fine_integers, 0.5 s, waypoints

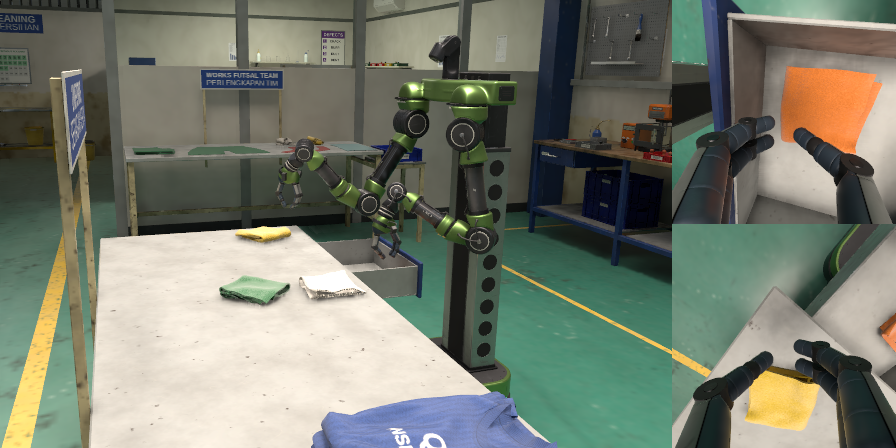R 589 -267 907, 0 1 -100, -71 71 0, 22, tips 0 -20 146, 12 19 147, -12 19 146. L 296 74 769, -17 -1 -98, 98 3 -17, 20, tips 0 19 145, 12 -18 146, -12 -18 146. Base. Camera 1231 2202 1441, -31 -92 -23, -95 32 1
58927,-26676,90684,-12040,28963,55,2244,0,-2049,14573,1152,1900,14666,-1152,1909,14615,29622,7386,76854,-20949,-21670,1919,1980,0,1900,14523,1152,-1818,14605,-1151,-1762,14610,0,0,0

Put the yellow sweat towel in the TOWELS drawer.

58924,-26657,90694,-12039,28963,59,2259,0,-2098,14576,1152,1910,14661,-1151,1968,14636,31588,8110,80231,-20999,-22495,894,1963,0,1898,14518,1151,-1830,14600,-1152,-1774,14605,-11,-3,1
